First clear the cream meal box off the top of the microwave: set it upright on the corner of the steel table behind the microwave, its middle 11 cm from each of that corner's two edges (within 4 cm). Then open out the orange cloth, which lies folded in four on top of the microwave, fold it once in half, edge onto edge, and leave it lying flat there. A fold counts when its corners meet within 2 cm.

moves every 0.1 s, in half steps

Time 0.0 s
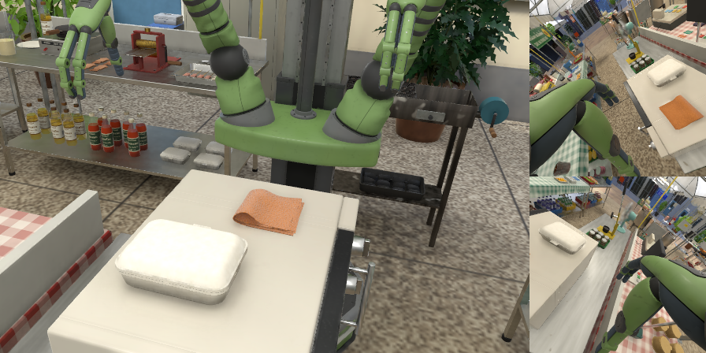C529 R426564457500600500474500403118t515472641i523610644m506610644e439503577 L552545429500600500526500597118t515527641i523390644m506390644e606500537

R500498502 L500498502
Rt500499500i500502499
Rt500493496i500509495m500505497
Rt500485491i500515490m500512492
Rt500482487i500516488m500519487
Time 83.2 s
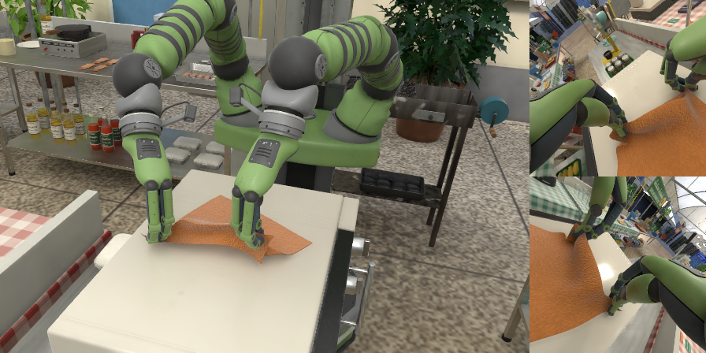C529 R462606398496599485533488407001t515531646i524547644m506547644e473538521 L501598389503600507537492592000t514469646i524454646m506454645e558550490

Rt500495500i499510499m500510500
Rt500494500i499509500
Rt500497500i500503500m500502500 Li497511495
Rt500499500
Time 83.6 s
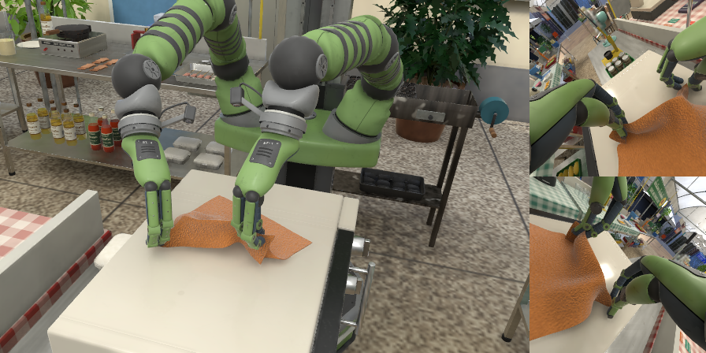C529 R461606398496599485534488407017t515525647i523557644m506557644e473538521 L501598389503600507537492592000t514469646i524455645m506454645e559550490

Rt500497500i500501500m500502500 Lt501486499
R503494504t500492500i500508500m500508500
R501490504t500491500m500509500
R501472508
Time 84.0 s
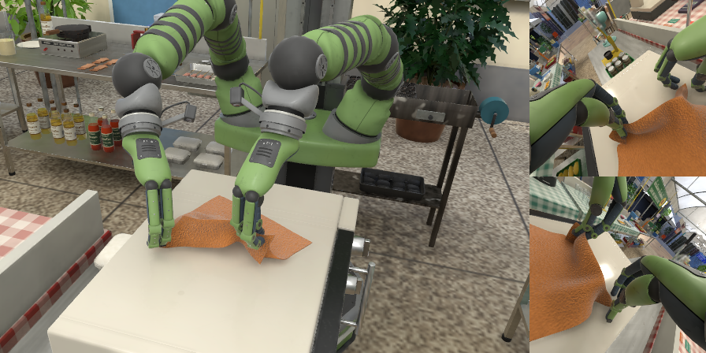C529 R461606398496599485534488407031t515518647i523564644m506564644e473538521 L501598389503600507537492592000t514469646i525455645m506454645e559550490

R500454516500500498500t500499500i500501500m500501500
R510440527501506490500i500499500m500498500
R519438538504512481500t500502500
R530456540506520471500
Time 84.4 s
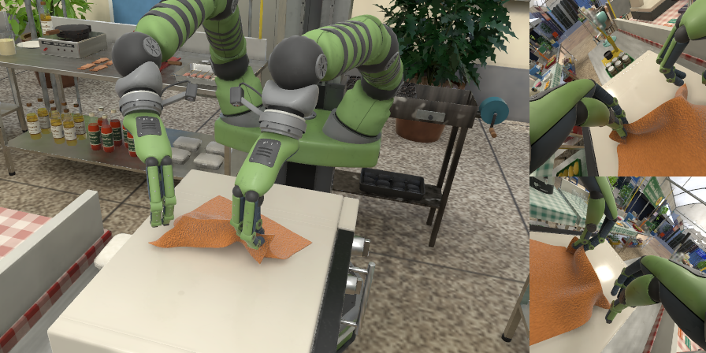C529 R463598402500599486531487406031t515518647i523564644m506564644e474533525 L501597389503600507537492592000t514469646i525455645m506454645e559550490

R536472540508522467500
R537490537507524463500
R541496537507524461500
R539498537507526461500
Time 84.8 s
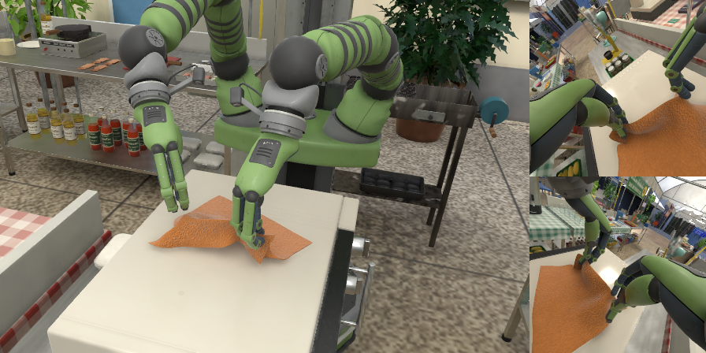C529 R471595408521597489513486402030t515518647i523564644m506563644e474526530 L501598389503600507537492592000t514469646i525455645m506454645e559550490

R541500537507526461500
R541500537507526461500
R541502537507524461500
R539502537507524463500
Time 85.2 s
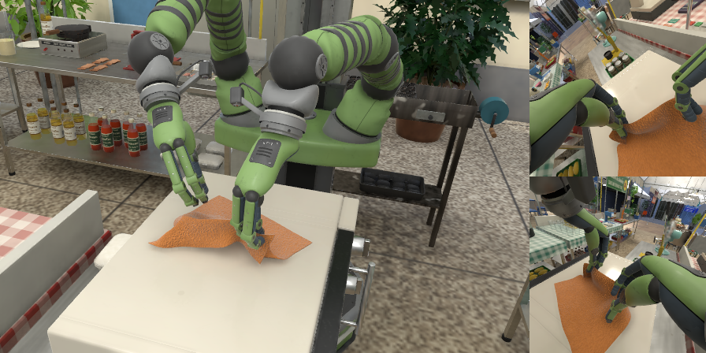C529 R478595414540591488496489401030t515518647i523564644m506563644e474521535 L501597389503600507537492592000t514469646i525455645m506454645e559550490

R537502535507522465500
R534500530506520471500
R525500523505514477500
R516500516502508486500
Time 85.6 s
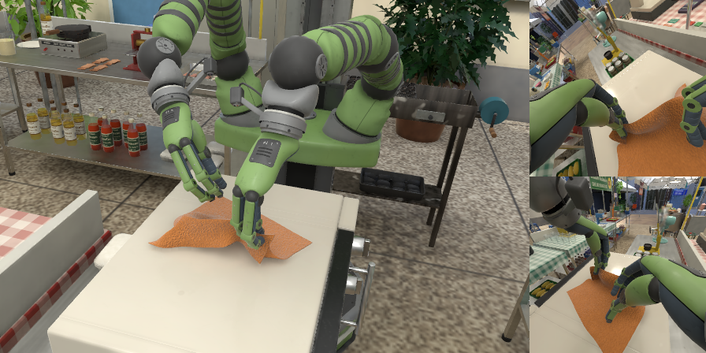C529 R484595418553584486484494402030t515518647i523564644m506563644e473517539 L501597389503600507537492592000t514469646i525455645m506454645e559550490

hold
hold
hold
R516504498501502494500t500502500i500498500m500498500
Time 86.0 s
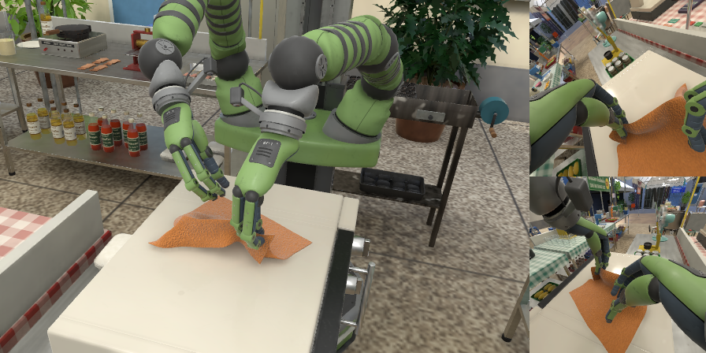C529 R485595419555582485483494402030t515518647i523564644m506563644e472516540 L501598389503600507537492592000t514469646i525455645m506454645e559550490

R531508494500504486500t500505500i500495500m500495500
R555516487499506476500
R572522482498506468500t500505500i500495500m500495500
R582528481497508464500t500505500i500495500m500495500
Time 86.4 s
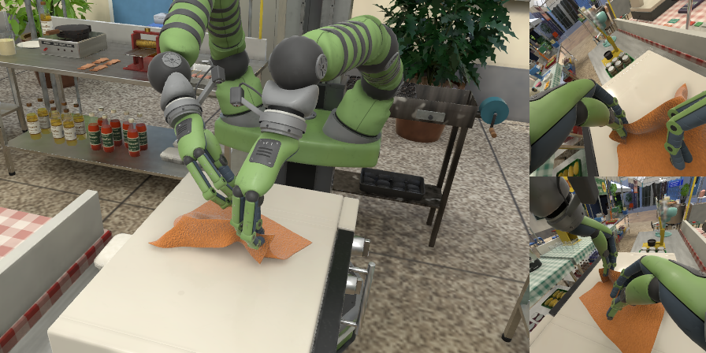C529 R494598416565574483479496402019t515524647i523558644m506557644e472518537 L501597389503600507537492592000t514469646i525455645m506454645e559550490

R586530480499508462500t500501500i500499500m500499500
R576528482497508466500t500505500i499497499m500498499
R562526483498506472500t499500500i500499500m500499500
R543526488498504482500t500505500i500497499m500498499
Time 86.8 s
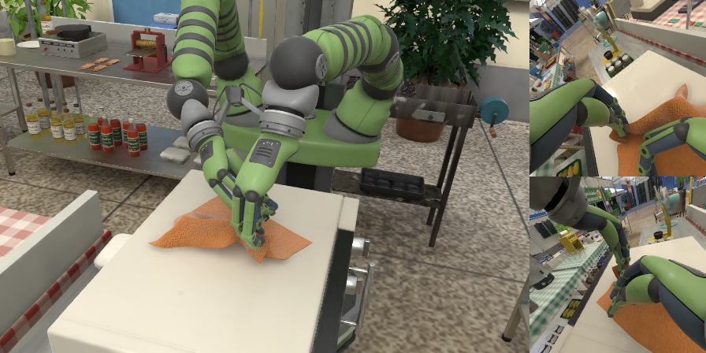C529 R506601413576562480475499403013t515527647i523555643m506555643e470523533 L501598389503600507537492592000t514469646i525455645m506454645e559550490

R529528492499502490500t500501500i500500501m500499501
R516528496499502494500t500503500i500499500m500499500
R510528497t500499500i500500501m500500501
R506520499
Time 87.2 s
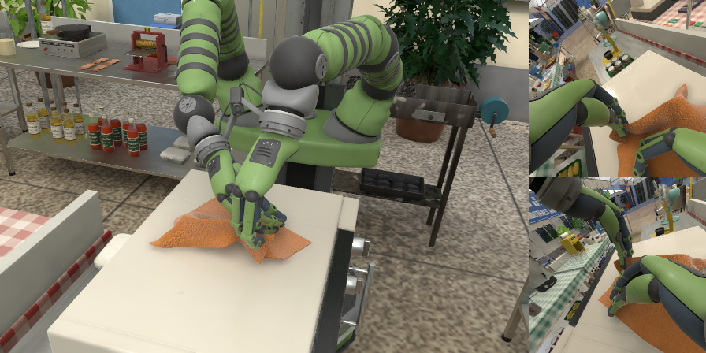C529 R510606411579558479474500403010t515529647i523554644m506554644e469526530 L501598389503600507537492592000t514469646i525455645m506454645e559550490

R502510502
R500504512m500501500 L503498506494500503500
R497502525 L503498510487500506500
R497502535 L508498513477500509500
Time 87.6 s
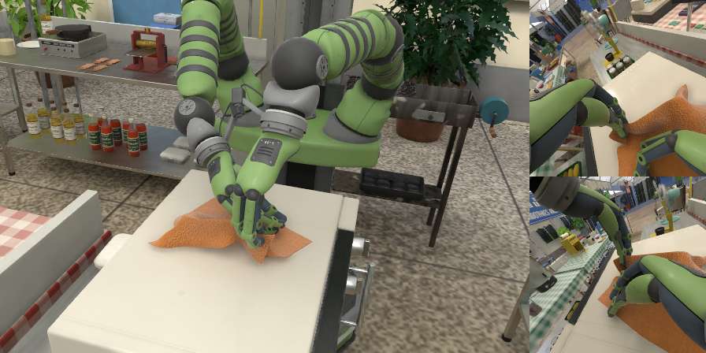C529 R510607413579558479474500403012t515528647i523554644m507555644e469526530 L502598389501600503537497593000t514469646i525455645m506454645e561546491

R495502541m499500500 L511500519471500512500
R495502541 L511500521466500515500
R493502541 L511502523464500515500
R494502543 L509502523464500515500
